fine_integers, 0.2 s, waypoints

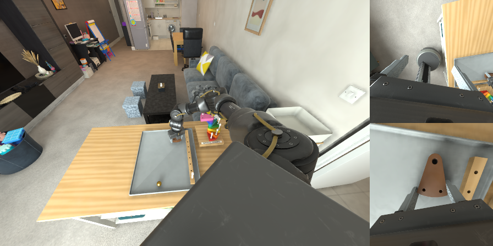R 552 -410 22, 16 -5 -99, -32 -95 0, 67. L 450 299 429, 0 0 -100, 44 -90 0, 110. Base. Head -45 45. Camera 108 -58 755, 50 -50 -71, -71 -71 0
55175,-40981,2215,30622,-4983,2620,6675,45041,29938,42917,30561,7146,-6,11000,0,0,0,-7847,7842

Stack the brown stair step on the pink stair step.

53308,-43347,11622,30726,7877,2711,5142,45036,29948,42922,30612,7140,62,11000,-2,0,-5,-7732,7852
